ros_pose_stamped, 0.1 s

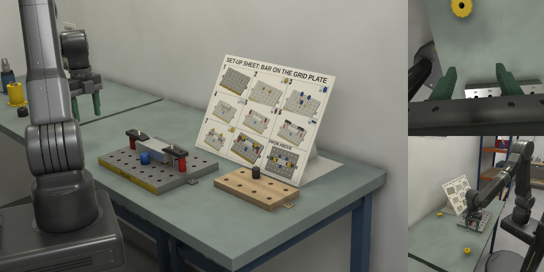R 168 473 983, 1 -1 -100, 92 40 0, 60. Camera 66 -1233 1547, 25 90 -37, 95 -29 -7
pose: {position: {x: 0.1677, y: 0.4734, z: 0.9833}, orientation: {x: 0.549, y: 0.836, z: -0.001, w: 0.004}}
gripper: {position: 0.0604}

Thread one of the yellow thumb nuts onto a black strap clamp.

pose: {position: {x: 0.1391, y: 0.5154, z: 0.9656}, orientation: {x: 0.549, y: 0.836, z: 0.000, w: 0.001}}
